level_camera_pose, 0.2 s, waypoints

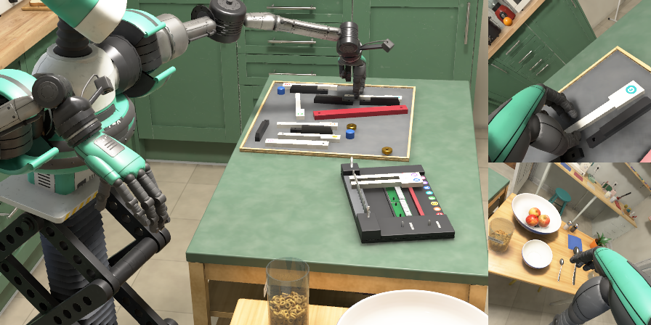R -207 645 1098, 1 100 0, 89 -1 -45, 96, tips 15 -12 123, 21 106 124, 4 106 125, -13 107 122, -28 104 102. L 281 884 2120, 0 100 0, -23 0 -97, 20, tips 15 -30 125, 24 -64 125, 6 -65 125, -10 -40 66, -21 -39 59. Base. Camera 915, -2 46 89, 100 4 0
R448661525501600500589499455096t500500500i500500500m500500500r500500500l500500500 L570721780500600500477500403020t500500500i500500500m500500500r500500500l500500500 B500500500

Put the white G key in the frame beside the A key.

R448661524 L570723780500600500477500403020t500501500r500500499l500501499
